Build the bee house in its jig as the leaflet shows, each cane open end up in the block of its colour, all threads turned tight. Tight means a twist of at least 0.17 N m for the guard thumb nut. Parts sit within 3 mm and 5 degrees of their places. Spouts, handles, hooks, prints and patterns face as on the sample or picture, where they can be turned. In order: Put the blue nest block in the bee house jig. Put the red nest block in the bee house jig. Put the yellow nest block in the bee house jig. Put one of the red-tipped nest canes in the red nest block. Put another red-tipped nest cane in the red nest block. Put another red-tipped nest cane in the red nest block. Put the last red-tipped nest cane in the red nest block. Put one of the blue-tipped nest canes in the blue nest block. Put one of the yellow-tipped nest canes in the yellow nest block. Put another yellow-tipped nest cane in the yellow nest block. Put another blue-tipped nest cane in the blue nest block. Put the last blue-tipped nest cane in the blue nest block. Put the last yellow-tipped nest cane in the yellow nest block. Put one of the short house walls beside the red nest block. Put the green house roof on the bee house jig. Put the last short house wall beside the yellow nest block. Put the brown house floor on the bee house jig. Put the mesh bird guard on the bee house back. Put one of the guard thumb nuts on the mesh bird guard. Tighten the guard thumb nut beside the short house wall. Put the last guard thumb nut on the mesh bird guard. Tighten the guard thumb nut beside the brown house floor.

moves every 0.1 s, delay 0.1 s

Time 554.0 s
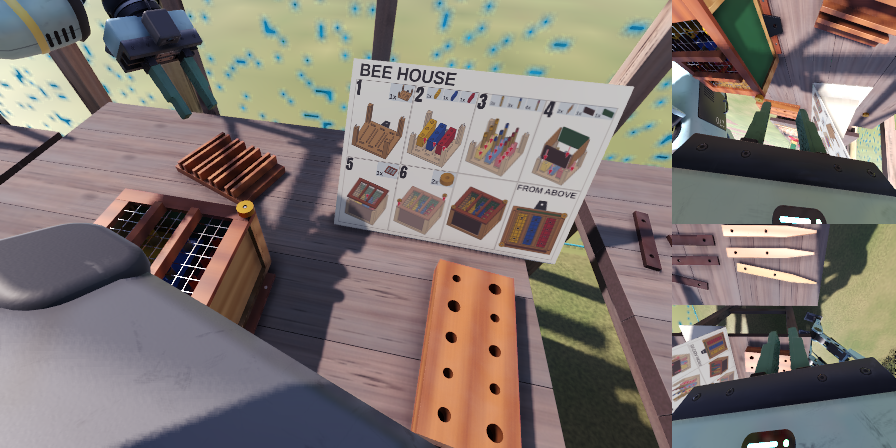C552 R618547254500600501503501400014e627515181 L446563354549574454552517584036e385534311 E529552

L494496514491484500500
L494496515491484500500
L493497515492484500500
L493497515492484500500
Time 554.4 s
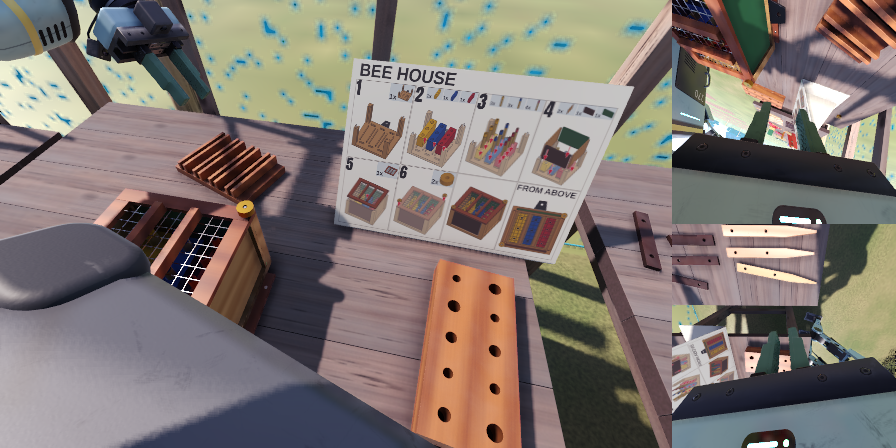C552 R618547254500600500503500400014e627515181 L443562359559569458534527590036e385535311 E529552

L493496515492484500500
Re500500501 L494496515492484500500e500497500
L493497515492484500500
L494497514492486500500
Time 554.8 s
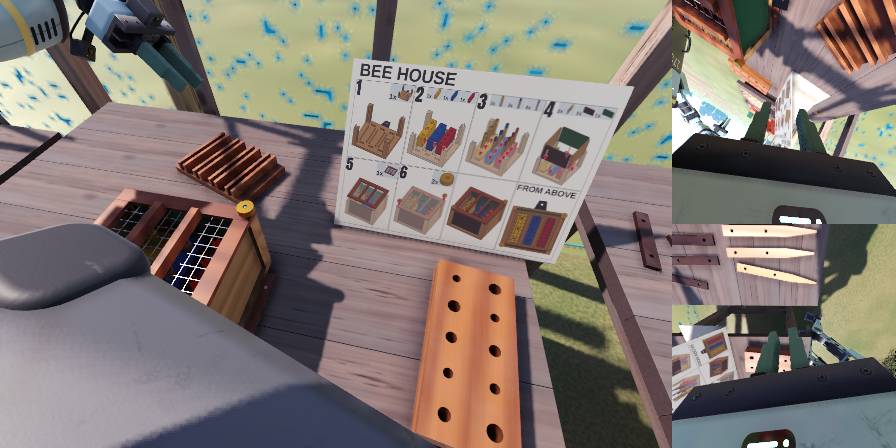C552 R618547254500600500503500400014e627515181 L440560366568564465511538592036e385535311 E529552

L495498512493488500500
L497498508496492500500
hold
L499500500500499500500
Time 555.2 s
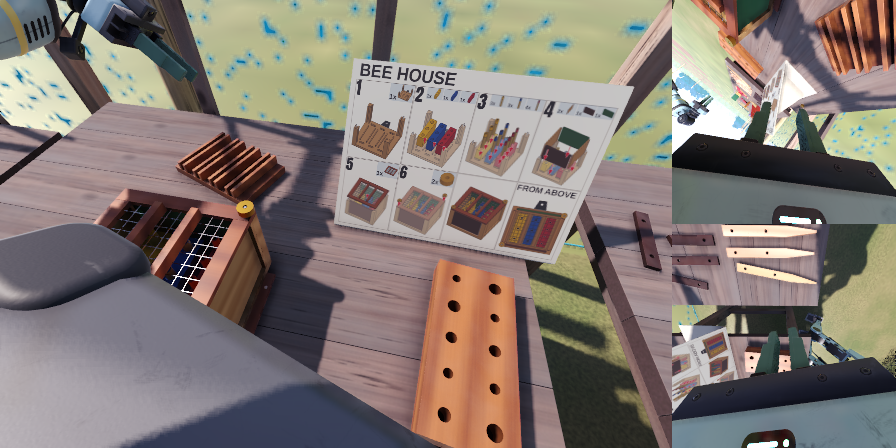C552 R618547254500600500503500400014e627515181 L438559371574561471495547588036e385534312 E529552

L500500500
hold
B500500496
B500500483
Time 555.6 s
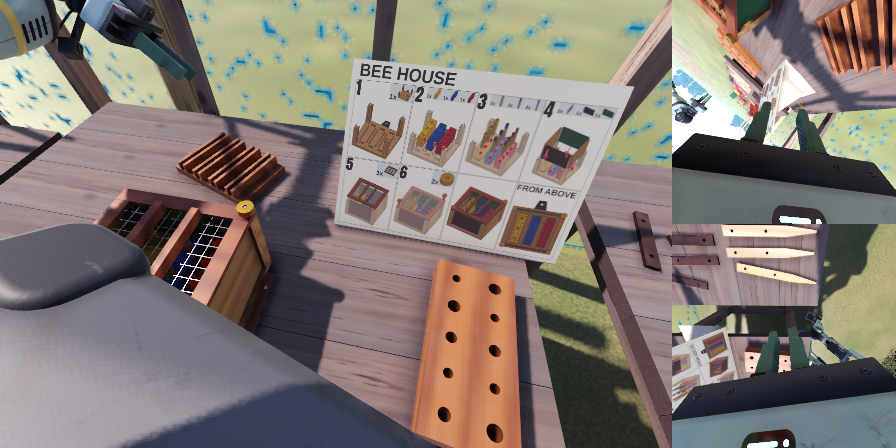C552 R618547254500600500503500400014e627515181 L438559371574561472494547588036e385535311 E529552

B500500465
B500500450
B501500440
B501500435
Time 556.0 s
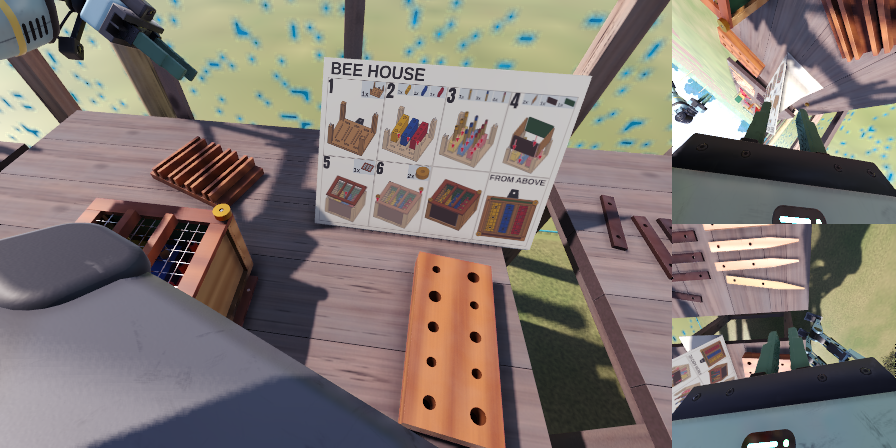C552 R618547254500600500503500400014e627515181 L438559371574561472494547588036e385535311 E529552

B501500437
B500500446
B500500459
B500500475
